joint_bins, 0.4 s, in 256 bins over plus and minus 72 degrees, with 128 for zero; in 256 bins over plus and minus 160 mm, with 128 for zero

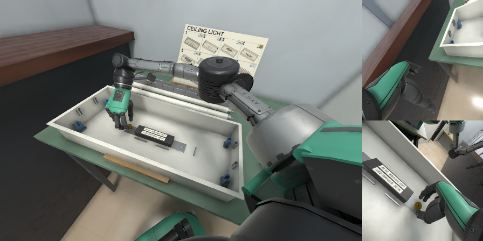R joints 100 19 -99 55 130 -92 -106, 535 -66 46, -1 -1 -100, -77 64 0, 30, tips 15 24 124, 23 69 125, 6 69 125, -10 40 66, -22 39 59. L joints 29 45 3 132 45 -104 27, 461 285 141, 0 0 -100, -100 0 0, 96, tips 15 12 123, 21 -106 124, 4 -106 125, -13 -107 122, -28 -104 102. Torso joints 199. Base. Head -32 37. Camera 151 -46 427, 56 -42 -72, -52 -85 9

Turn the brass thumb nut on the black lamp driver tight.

125 127 128 126 126 129 126 79 128 128 128 128 128 128 128 128 128 128 128 128 128 128 128 128 128 128 128 128 128 128 255 128 128 128 128 128 128 128 128 128 128 128 128 128 128 128 128 128 128 128 128 128
